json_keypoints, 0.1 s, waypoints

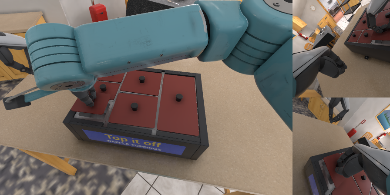R 429 160 155, 0 0 -100, 94 34 0, 11, tips 14 34 123, 21 60 124, 4 59 125. L 516 351 185, 0 0 -100, -82 57 0, 0, tips 10 -44 121, 22 -47 125, 4 -53 126. Base. Head 0 50. Camera 182 0 458, 64 0 -77, 0 -100 0
{"right": {"points": [428.7, 159.7, 274.7, 414.5, 154.7, 154.6, 443.4, 165.2, 154.7], "thumb": [14.2, 33.8, 123.3], "index": [21.3, 60.3, 124.4], "middle": [3.7, 58.8, 124.6]}, "left": {"points": [516.6, 350.6, 305.3, 508.2, 356.4, 185.3, 524.6, 345.0, 185.3], "thumb": [10.2, -43.9, 121.3], "index": [21.6, -47.4, 124.7], "middle": [3.7, -53.0, 126.2]}, "base": [0.0, 0.0, 0.000], "head": [0.002, 0.874]}

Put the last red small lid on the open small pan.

{"right": {"points": [427.9, 159.0, 263.2, 418.5, 156.0, 143.2, 438.2, 163.2, 143.3], "thumb": [15.5, 45.6, 119.4], "index": [20.7, 52.5, 121.8], "middle": [4.1, 54.4, 122.7]}, "left": {"points": [515.9, 349.6, 305.7, 507.5, 355.7, 185.7, 523.9, 344.1, 185.7], "thumb": [11.0, -44.5, 121.8], "index": [22.4, -46.8, 124.9], "middle": [4.1, -50.9, 125.6]}, "base": [0.2, 0.7, 0.000], "head": [0.004, 0.873]}
